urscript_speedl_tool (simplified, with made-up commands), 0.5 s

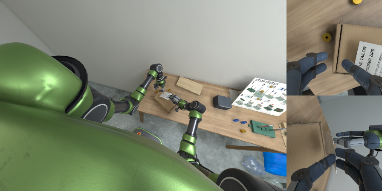R 240 758 345, -63 34 70, -23 -94 26, 0, tips 0 -5 145, 12 9 146, -12 8 147. L 145 791 450, 0 100 0, 67 0 -74, 26, tips 0 22 146, 12 -21 147, -12 -21 146. Base. Camera 919, 0 90 44, 100 0 0

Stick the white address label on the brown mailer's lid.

right: speedl(in_tool([-0.001, -0.039, 0.011, 0.00, 0.00, 0.00]), a=5)
right: rq_move(255)
right: set_thumb([0.000, 0.000, 0.000])
right: set_index([0.000, 0.000, 0.000])
right: set_middle([0.000, 0.000, 0.000])
left: speedl(in_tool([0.001, 0.035, 0.010, 0.00, 0.00, 0.00]), a=5)
left: rq_move(203)
left: set_thumb([0.000, 0.000, 0.000])
left: set_index([0.000, 0.000, 0.000])
left: set_middle([0.000, 0.000, 0.000])
set_base([0.000, 0.000, 0.000])
